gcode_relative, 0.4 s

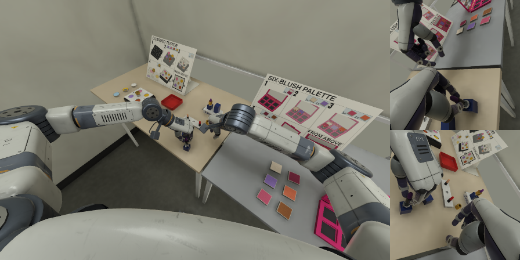R 482 -17 121, 0 0 -100, 90 44 0, 11, tips 15 28 124, 15 65 125, 7 44 75, -10 40 66, -21 39 59. L 454 103 79, 1 -6 -100, -19 98 -6, 2, tips 15 -34 124, 16 -57 126, 7 -45 63, -10 -43 56, -22 -42 51. Base. Head 9 52. Camera 124 11 593, 61 9 -79, 15 -99 0

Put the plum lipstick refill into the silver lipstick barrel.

T1 G91 G1 X0.0 Y0.0 Z0.0 A0.0 B0.0 C0.0 S10.9
T2 G91 G1 X0.0 Y-0.2 Z-15.4 A0.0 B0.0 C0.0 S0.0
